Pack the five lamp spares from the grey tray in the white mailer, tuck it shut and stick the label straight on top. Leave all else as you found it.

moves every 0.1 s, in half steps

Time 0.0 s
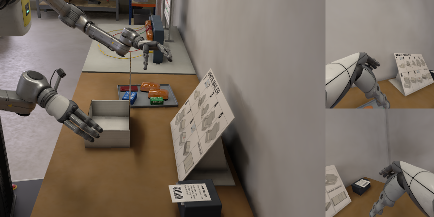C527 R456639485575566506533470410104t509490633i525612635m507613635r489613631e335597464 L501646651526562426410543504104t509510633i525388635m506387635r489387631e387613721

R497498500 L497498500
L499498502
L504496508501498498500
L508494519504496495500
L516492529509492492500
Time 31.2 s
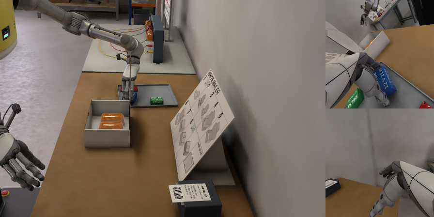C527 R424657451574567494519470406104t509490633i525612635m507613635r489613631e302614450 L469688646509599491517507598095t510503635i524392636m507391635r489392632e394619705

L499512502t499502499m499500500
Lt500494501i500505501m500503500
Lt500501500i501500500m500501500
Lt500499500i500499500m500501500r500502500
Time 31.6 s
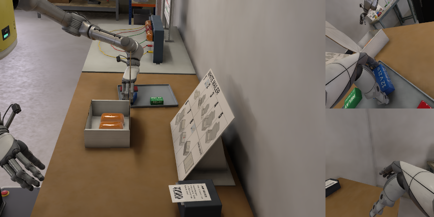C527 R424657451574567494519470406104t509490633i525612635m507613635r489613631e302614450 L469690647509599491517507598091t510501635i524395636m506394635r489393631e394620704

L497498500t500493500i500503500m500502500r500505500
Lt500501499i500502499m500503500r500502500
Lt500499499i500505499m500505500r500504500
Lt500500499m500505500r500505500
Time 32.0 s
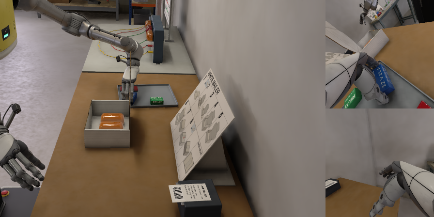C527 R424657451574567494519470406104t509490633i525612635m507613635r489613631e302614450 L469690647509599492517507598087t510500634i525397635m506397635r489397631e394620705

Lt501497500i500505500m500505500
Lt501495500i500505500m500505500r500504500
Lt500493501i500504501m500501500r500501500
Lt501483501i500508501m500503500r500502500
Lt501476500i500511501m500505500r500503500
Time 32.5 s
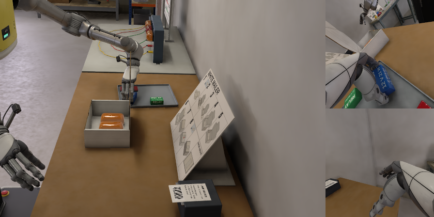C527 R424657451574566494519470406104t509490633i525612635m507613635r489613631e302614450 L469690647509599492517507598081t511498634i525401636m506400636r489400631e394620705

Lt501477499i499512500
Lt501477499i499513500m500506499r500504500
Lt500478499m500507499
Lt500479499
Lt500481500i499511501m500505500
L497494500t500483500i500509500
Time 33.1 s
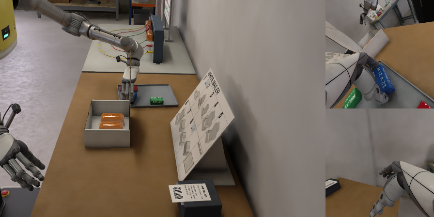C527 R424657451574567494519470406104t509490633i525612635m507613635r489613631e302614450 L469690646509599492517507598079t511497634i525402636m506401635r489401631e394620705

L499480502t500484500m500504500
L497460500500498500500t500484500
L490432493500494500500t500485500i499508501
L479414484500488500500t500485500r500503500
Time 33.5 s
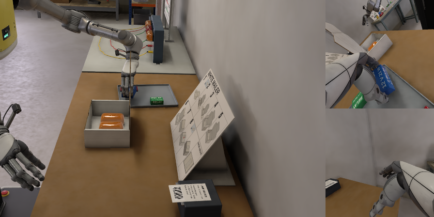C527 R424657451574567494519470406104t509490633i525612635m507613635r489613631e302614450 L468679646510599492513506599079t511497634i525401635m506401635r489401631e393617708

L466424472500478500500t500486500i499507501m500504500
L453446460500468500500t500485500i500508500
L445464454500464500500t500484500
L444476451497464500500t500484500
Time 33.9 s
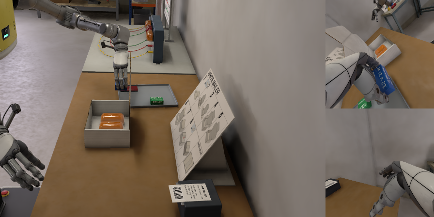C527 R424657451574566494519470406104t509490633i525612635m507613635r489613631e302614450 L459668637511599496490505599080t511497634i525402635m506401635r489401631e384614715

L454484445497464500500t500484500
L463486442498464499500t500485500
L473488440498464499500t500486500
L478492436498462499500t499486500
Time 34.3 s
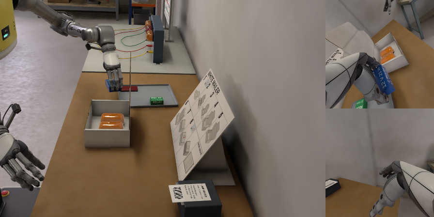C527 R424657451574567494519470406104t509490633i525612635m507613635r489613631e302614450 L452666625512599498463506593080t511498634i525402635m507401635r489401631e377622712

L485496434500462500500t499486501i499507501m500503500
L490496433500464500500t499486501i499506501
L494496431500464500500t499487500
L498498429501462498500t500483500i500508500m500504500
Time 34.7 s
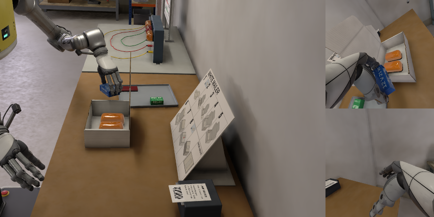C527 R424657451574567494519470406104t509490633i525612635m507613635r489613631e302614450 L450665610512599501439507579080t511498634i525401636m506401635r489401631e377638698

L502500427501462498500t500478499i500512500m500506500r500504500
L504502425500464500500t500478499
L505502426501464498500t500478499i499511500
L506502425501464498500t500480500
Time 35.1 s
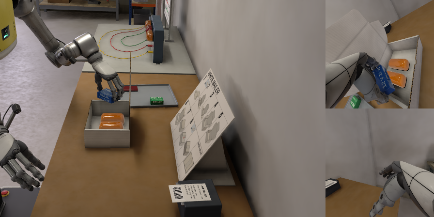C527 R424657451574567494519470406104t509490633i525612635m507613635r489613631e302614450 L452665594512599504419507559079t511497634i525402635m507401635r489401631e380651676

L508502423503464500500t500482500i499509500m500505500
L508504423502464501500t499484500i499508500m500504500
L506504425502462501500t499485500e534508405
L506502425501462498500t499486500i500507501e539498414
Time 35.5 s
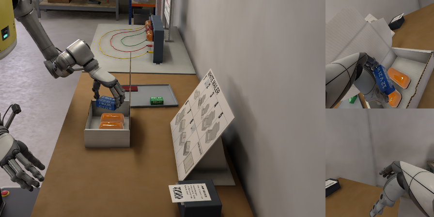C527 R424657451574567494519471406104t509490633i525612635m507613635r489613631e302614450 L454666578509599507406507534079t511497634i524402635m506401635r489401631e384656653

L508502426501464498500t499486500m500503500r500503500e528496403
L506500425501464498500t499487501i500506501e515496394
L505500424500464500500t499486500i499507500e520486397
L505500426500466500500t499484500i499508500m500504500e536474415
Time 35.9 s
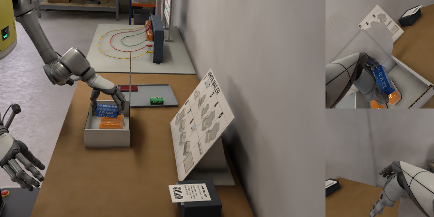C527 R424657451574567494519470406104t509490633i525612635m507613635r489613631e302614450 L455666561507599509400507507080t511498634i525402636m506401636r489401631e389654632

L506500439500470500500t500481500i499509500m500505500e541470438
L504500458500478500500t499481500e535472456
L501498478500488500500t499482500e521484476
Lt499483500m500504500
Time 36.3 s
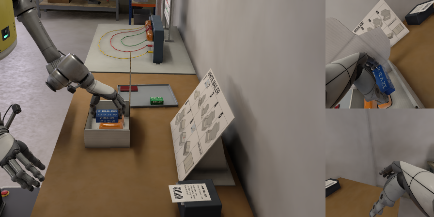C527 R424657451574567494519471406104t509490633i525612635m507613635r489613631e302614450 L457666553506599511401507492079t511498634i524402635m506402636r489401631e396649622

Lt499483500i500508500
Lt499484500
L499502502t499484500i500507500
L500514500t499485500e508494509
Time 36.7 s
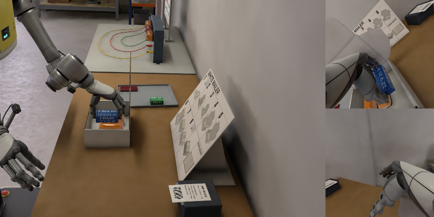C527 R424657451574567494519470406104t509490633i525612635m507613635r489613631e302614450 L457667553506599511400507493080t511498634i525402635m507401636r489401631e396649622

L498530499t499485500m500503500e520490520
L497554500t499486500e523490530
L498574503t499486500i500506501e511498526
L498576503t499486501e495506516
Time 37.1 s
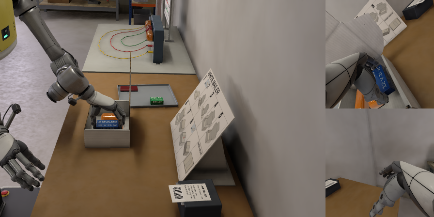C527 R424657451574567494519470406104t509490633i525612635m507613635r489613631e302614450 L457680553506599511401507493080t511498634i525402635m507401636r489401631e399648627

L496570502t499487501r501503501e487510508
L497550500t499485500i499507500
L497530500t499488500i499506500r500503500
L499512502t500496500i500502500m500501500r500501500
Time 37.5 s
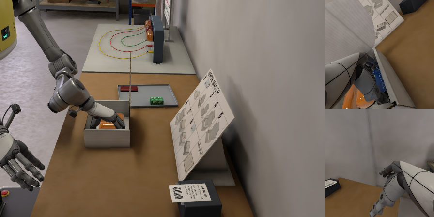C527 R424657451574567494519471406104t509490633i525612635m507613635r489613631e302614450 L456690553506599511400507493080t511498634i525402635m507401636r489401631e397649628

Lt500501500i500499500m500499500r499500499
Lr500499500
Lt500501500i500499500m500499500r500499500
Li500499500m500499500r500498500
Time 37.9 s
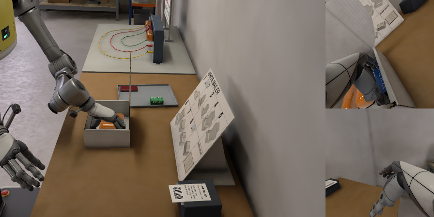C527 R424657451574567494519470406104t509490633i525612635m507613635r489613631e302614450 L457690553506599511400507493084t510500634i525400635m507400636r489400631e397650628

Lt500502500i500497500m500497500r500497500
Lt499506500i500493500m500493500r500492500
Lt499505500
Lt500502500r500496500
